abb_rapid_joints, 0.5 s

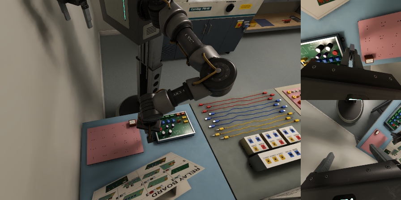R joints 161 -12 -126 107 -14 51 -156, 356 61 513, 0 0 -100, -34 94 0, 110. L joints 66 77 -97 111 -64 -12 -21, 327 493 104, -6 -4 -100, 61 -79 0, 11. Torso joints 923. Camera 560 717 813, -43 -42 -80, -74 67 5
T_ROB_R: MoveAbsJ [160.7,-12.1,-126.0,106.7,-14.0,51.5,-156.5], vmax, fine, tool0;
T_ROB_R: g_MoveTo 110.0;
T_ROB_L: MoveAbsJ [66.1,77.1,-97.5,111.3,-64.3,-11.9,-21.4], vmax, fine, tool0;
T_ROB_L: g_MoveTo 11.0;
Set_torso [922.5];

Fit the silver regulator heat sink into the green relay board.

T_ROB_L: MoveAbsJ [59.2,92.1,-100.9,117.0,-55.3,-15.9,-78.6], vmax, fine, tool0;
T_ROB_L: g_MoveTo 8.0;
